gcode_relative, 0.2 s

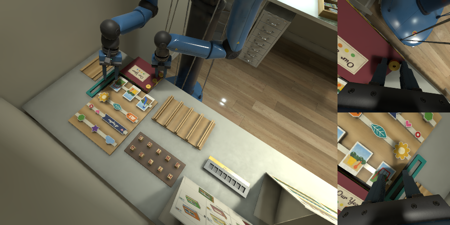R 478 -101 93, 33 9 -94, 79 -57 22, 42. L 261 34 41, 0 0 -100, -63 77 0, 32. Base. Camera 729 433 788, -39 -25 -89, -67 74 8

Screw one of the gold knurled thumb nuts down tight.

T2 G91 G1 X-0.5 Y0.5 Z0.0 A0.2 B0.1 C2.1 S0.0
